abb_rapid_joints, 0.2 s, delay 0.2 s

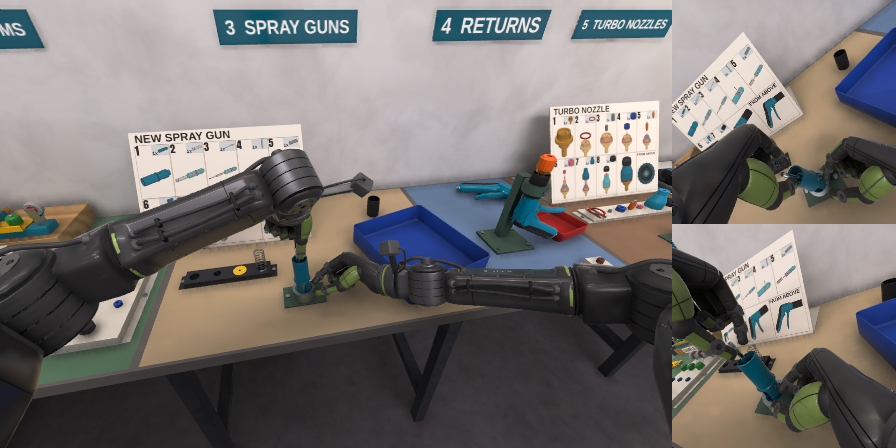R joints 78 52 -103 103 14 -6 137, 530 -67 824, 1 88 -48, 100 -1 0, 4, tips 15 33 124, 16 60 125, 6 44 74, -10 40 66, -21 40 59. L joints 88 8 -76 87 50 -96 75, 545 -34 918, 0 1 -100, -100 -7 0, 5, tips 16 -32 124, 16 -62 125, 7 -43 74, -10 -40 66, -22 -40 59. Torso joints 297. Base. Head -11 35. Camera 109 -19 1282, 80 -16 -58, -20 -98 0
T_ROB_R: MoveAbsJ [77.9,51.6,-102.6,103.2,13.6,-6.1,137.1], vmax, fine, tool0;
T_ROB_R: g_MoveTo 3.7;
T_ROB_R: Set_thumb [15.4,33.3,124.2];
T_ROB_R: Set_index [15.6,60.1,124.9];
T_ROB_R: Set_middle [6.2,43.7,74.2];
T_ROB_R: Set_ring [-9.8,40.2,66.0];
T_ROB_R: Set_little [-21.2,39.6,59.1];
T_ROB_L: MoveAbsJ [87.6,8.5,-76.0,86.9,49.6,-96.2,74.9], vmax, fine, tool0;
T_ROB_L: g_MoveTo 5.4;
T_ROB_L: Set_thumb [15.5,-32.1,123.8];
T_ROB_L: Set_index [15.6,-61.6,125.2];
T_ROB_L: Set_middle [6.6,-43.3,73.7];
T_ROB_L: Set_ring [-9.9,-40.1,66.4];
T_ROB_L: Set_little [-21.7,-39.5,59.0];
Set_torso [297.2];
Set_base [0.0,0.0,0.0];
Set_head [-11.4,35.5];

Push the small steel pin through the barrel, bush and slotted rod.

T_ROB_R: g_MoveTo 4.0;
T_ROB_R: Set_thumb [15.5,34.0,124.2];
T_ROB_R: Set_index [15.6,61.2,125.4];
T_ROB_R: Set_middle [6.4,43.7,73.3];
T_ROB_R: Set_ring [-9.8,40.3,65.7];
T_ROB_R: Set_little [-21.9,39.6,58.6];
T_ROB_L: MoveAbsJ [87.7,8.1,-76.0,86.9,48.6,-99.4,79.2], vmax, fine, tool0;
T_ROB_L: Set_thumb [15.5,-32.7,123.9];
T_ROB_L: Set_index [15.5,-60.8,125.2];
T_ROB_L: Set_middle [6.6,-43.3,73.1];
T_ROB_L: Set_ring [-9.9,-39.7,66.1];
T_ROB_L: Set_little [-21.3,-39.6,58.3];
Set_base [0.0,-0.1,0.0];
